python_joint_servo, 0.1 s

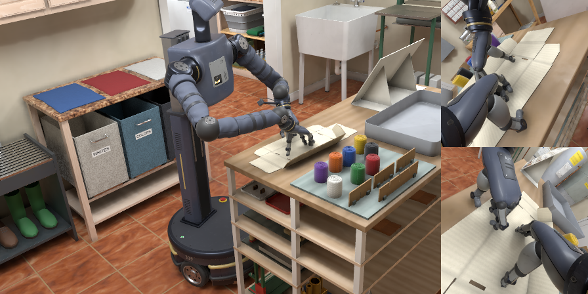R joints 64 34 -82 97 75 -48 -14, 505 -19 12, 4 2 -100, 29 96 3, 96, tips 9 -17 120, 19 105 124, 0 110 123, -13 108 121, -28 104 102. L joints 26 36 -52 124 31 -67 20, 420 46 1, 6 -6 -100, -71 70 -9, 29, tips 21 -15 108, 16 -75 108, 6 -43 74, -10 -40 67, -22 -39 60. Torso joints 672. Base. Camera 1312 -1675 973, -53 72 -45, 83 55 -9
right.servo_j([1.115, 0.593, -1.425, 1.700, 1.310, -0.840, -0.246])
right.gripper.move(0.096)
right.move_thumb(0.009, -0.017, 0.120)
right.move_index(0.019, 0.105, 0.124)
right.move_middle(0.000, 0.110, 0.123)
right.move_ring(-0.013, 0.108, 0.121)
right.move_little(-0.028, 0.104, 0.102)
left.servo_j([0.457, 0.626, -0.908, 2.163, 0.549, -1.167, 0.342])
left.gripper.move(0.029)
left.move_thumb(0.021, -0.015, 0.108)
left.move_index(0.016, -0.075, 0.108)
left.move_middle(0.006, -0.043, 0.074)
left.move_ring(-0.010, -0.040, 0.067)
left.move_little(-0.022, -0.039, 0.060)
torso.move(0.672)
base.move(0.000, 0.000, 0.000)

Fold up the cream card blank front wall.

right.servo_j([1.085, 0.582, -1.443, 1.657, 1.341, -0.831, -0.301])
right.gripper.move(0.095)
right.move_thumb(0.015, -0.011, 0.123)
right.move_index(0.021, 0.107, 0.124)
right.move_middle(0.004, 0.107, 0.124)
right.move_little(-0.028, 0.105, 0.102)
left.servo_j([0.466, 0.629, -0.895, 2.156, 0.556, -1.143, 0.331])
left.gripper.move(0.014)
left.move_thumb(0.012, -0.023, 0.105)
left.move_little(-0.021, -0.039, 0.060)
torso.move(0.671)
